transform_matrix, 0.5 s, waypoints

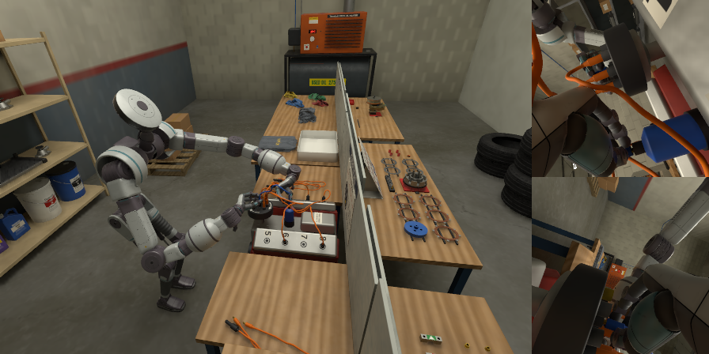R 717 35 174, 77 61 -17, -59 79 16, 7, tips 20 43 153, 35 71 155, 9 71 154. L 889 61 164, 44 -88 -18, 87 47 -13, 0, tips 21 -51 151, 33 -69 154, 9 -71 155. Base. Camera 1049 -1278 1148, -18 84 -52, 98 18 -4
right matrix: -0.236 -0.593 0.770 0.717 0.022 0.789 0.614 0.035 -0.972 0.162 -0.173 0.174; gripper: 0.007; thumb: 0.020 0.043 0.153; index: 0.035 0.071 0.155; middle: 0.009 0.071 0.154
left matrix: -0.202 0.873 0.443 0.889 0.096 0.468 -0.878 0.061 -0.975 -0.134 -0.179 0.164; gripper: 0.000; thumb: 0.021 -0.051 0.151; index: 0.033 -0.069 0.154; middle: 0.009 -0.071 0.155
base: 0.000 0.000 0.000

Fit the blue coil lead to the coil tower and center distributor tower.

right matrix: -0.237 -0.592 0.770 0.719 0.019 0.790 0.613 0.034 -0.971 0.160 -0.176 0.172; gripper: 0.000; thumb: 0.023 0.064 0.146; index: 0.032 0.059 0.151; middle: 0.008 0.061 0.150
left matrix: -0.202 0.872 0.445 0.891 0.094 0.470 -0.878 0.060 -0.975 -0.135 -0.177 0.163; gripper: 0.021; thumb: 0.021 -0.036 0.153; index: 0.034 -0.078 0.155; middle: 0.009 -0.080 0.154
